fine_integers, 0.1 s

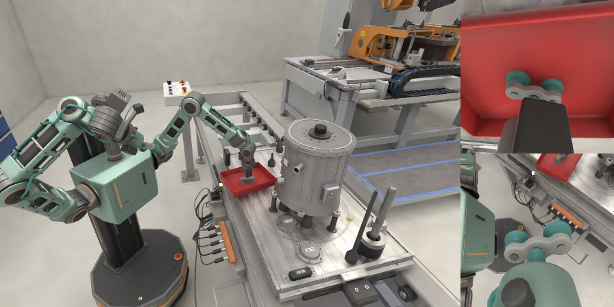R 386 -76 414, -1 66 -75, 99 13 11, 40. L 518 391 25, 1 0 -100, -80 -59 -1, 0. Camera 994 -561 830, -45 73 -51, 86 52 -1
38557,-7560,41399,-16530,-19689,-7424,4000,51821,39065,2473,-28019,14133,-163,0

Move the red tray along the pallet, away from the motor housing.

38559,-7564,41386,-16535,-19688,-7431,4000,49911,37362,2447,-28677,13020,-43,0
